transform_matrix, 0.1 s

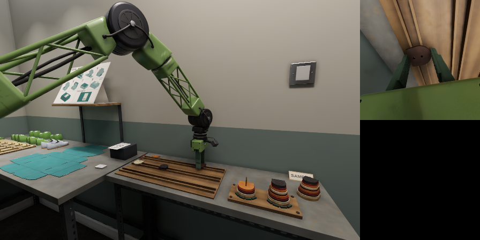R 977 -8 19, 0 0 -100, -92 -40 0, 49. Base. Camera 408 -524 357, 65 75 -14, 76 -65 -2
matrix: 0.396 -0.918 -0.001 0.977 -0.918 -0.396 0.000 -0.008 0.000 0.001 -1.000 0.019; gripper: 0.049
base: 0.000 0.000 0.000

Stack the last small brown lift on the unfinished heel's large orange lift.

matrix: 0.396 -0.918 -0.001 0.974 -0.918 -0.396 0.000 -0.025 0.000 0.001 -1.000 0.041; gripper: 0.040
